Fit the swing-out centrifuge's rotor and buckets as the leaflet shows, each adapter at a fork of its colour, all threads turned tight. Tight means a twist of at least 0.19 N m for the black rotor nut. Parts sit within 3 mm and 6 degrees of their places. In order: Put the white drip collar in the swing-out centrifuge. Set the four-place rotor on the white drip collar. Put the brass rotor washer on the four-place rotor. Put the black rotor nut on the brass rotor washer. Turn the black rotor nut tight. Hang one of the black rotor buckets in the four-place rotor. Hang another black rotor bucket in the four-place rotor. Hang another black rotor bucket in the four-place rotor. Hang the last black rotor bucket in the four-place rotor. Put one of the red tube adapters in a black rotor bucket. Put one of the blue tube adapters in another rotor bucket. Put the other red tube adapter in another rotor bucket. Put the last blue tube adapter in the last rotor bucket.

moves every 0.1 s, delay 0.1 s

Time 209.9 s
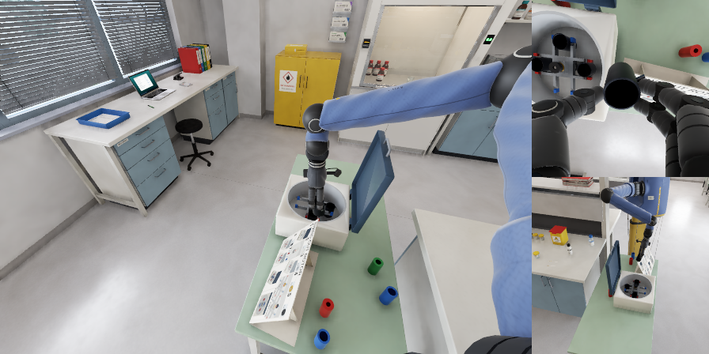C541 R551660402513599500475503403042t500467676i515533678m485530678e629532359 E489540

R491507550504510504500e485512511
R493515548504512504500e486518511
R495524545504514505500e486522511
R497531541503516505500
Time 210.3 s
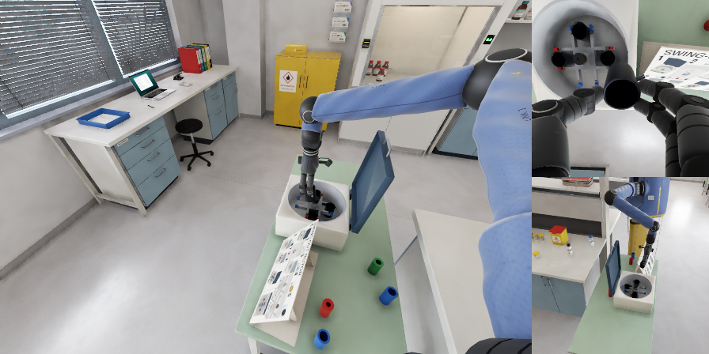C541 R547663424508600502461505408042t500467676i515533678m485530678e621536364 E489540

R500536536503517505500
R501539533503517505500
R503541532503515506500
R503540532503513506500
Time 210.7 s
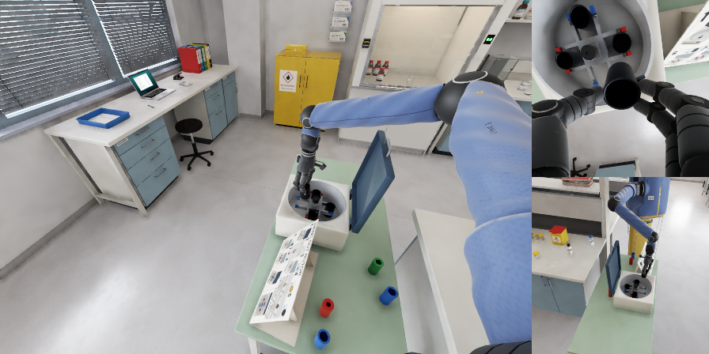C541 R546679441501600502439503421042t500467676i515533678m485530678e615548368 E489540

R505536530504510506500
R505531527504507505500
R503524520503504504500
R501517511
